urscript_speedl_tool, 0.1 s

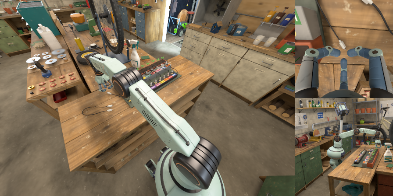R -323 568 547, 0 100 -1, -98 -1 -18, 20, tips 0 -18 132, 15 9 132, -16 9 132. Base. Camera 1510, 0 78 63, 100 0 0

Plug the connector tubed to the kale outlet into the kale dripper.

speedl(in_tool([-0.002, 0.006, 0.052, 0.00, 0.00, 0.00]), a=5)
rq_move(218)
set_thumb([0.000, 0.000, 0.000])
set_index([0.000, 0.000, 0.000])
set_middle([0.000, 0.000, 0.000])
set_base([0.000, 0.000, 0.00])
